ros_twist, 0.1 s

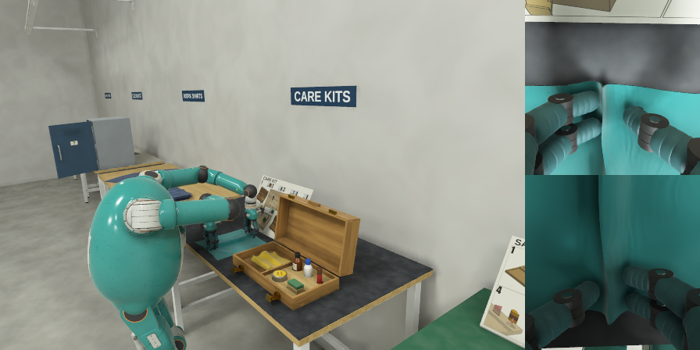R 279 150 17, 1 -1 -100, 32 -95 1, 18, tips 0 -19 145, 12 16 147, -12 17 146. L 503 216 17, -1 1 -100, 30 -96 -1, 17, tips 0 17 145, 12 -18 146, -12 -16 146. Base. Camera 91 -1500 775, 26 93 -24, 96 -28 -4

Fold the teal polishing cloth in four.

right_twist: {linear: {x: 0.000, y: 0.000, z: 0.000}, angular: {x: 0.00, y: 0.00, z: 0.00}}
right_gripper: {position: 0.011}
right_thumb: {thumb_x: 0.000, thumb_y: 0.017, thumb_z: -0.003}
right_index: {index_x: 0.000, index_y: -0.012, index_z: -0.001}
right_middle: {middle_x: 0.000, middle_y: -0.010, middle_z: -0.001}
left_twist: {linear: {x: 0.000, y: 0.000, z: 0.000}, angular: {x: 0.00, y: 0.00, z: 0.00}}
left_gripper: {position: 0.009}
left_thumb: {thumb_x: 0.000, thumb_y: -0.019, thumb_z: 0.000}
left_index: {index_x: 0.000, index_y: 0.011, index_z: -0.001}
left_middle: {middle_x: 0.000, middle_y: 0.018, middle_z: 0.000}
cmd_vel: {linear: {x: 0.000, y: 0.000}, angular: {z: 0.00}}
